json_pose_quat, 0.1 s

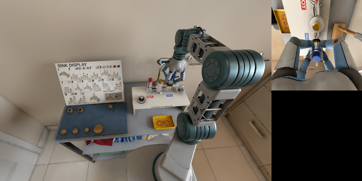R 512 -109 214, 0 0 -100, 71 -71 0, 29, tips 0 -24 156, 24 0 157, 0 25 157, -25 0 156. Base. Head -5 50. Camera 17 156 723, 64 -6 -77, -9 -100 0
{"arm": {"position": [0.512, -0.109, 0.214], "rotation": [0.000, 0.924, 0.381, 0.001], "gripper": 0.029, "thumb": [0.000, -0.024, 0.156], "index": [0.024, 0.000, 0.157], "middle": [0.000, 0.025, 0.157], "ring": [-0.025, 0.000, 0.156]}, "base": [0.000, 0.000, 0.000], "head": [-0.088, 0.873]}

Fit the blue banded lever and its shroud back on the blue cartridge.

{"arm": {"position": [0.512, -0.109, 0.212], "gripper": 0.015, "thumb": [0.000, -0.006, 0.148], "index": [-0.003, 0.000, 0.141], "middle": [0.000, -0.003, 0.142], "ring": [0.002, 0.000, 0.142]}}
